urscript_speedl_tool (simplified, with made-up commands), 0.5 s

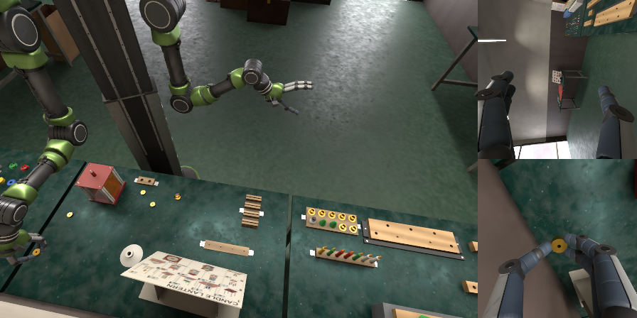R -701 923 235, 1 100 0, 44 0 90, 16, tips 0 -16 145, 12 17 147, -12 16 146. L 276 663 775, 98 14 -15, -14 99 3, 126, tips 0 75 145, 12 -74 147, -12 -74 147. Base. Camera 1176, 2 81 58, 100 -3 0

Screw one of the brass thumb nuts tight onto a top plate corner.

right: speedl(in_tool([0.000, 0.005, -0.003, 0.00, 0.00, 0.00]), a=5)
right: rq_move(253)
right: set_thumb([0.000, 0.000, 0.000])
right: set_index([0.000, 0.000, 0.000])
right: set_middle([0.000, 0.000, 0.000])
left: speedl(in_tool([-0.006, 0.001, 0.002, 0.00, 0.00, 0.00]), a=5)
left: rq_move(0)
left: set_thumb([0.000, 0.000, 0.000])
left: set_index([0.000, 0.000, 0.000])
left: set_middle([0.000, 0.000, 0.000])
set_base([-0.080, 0.193, -0.312])
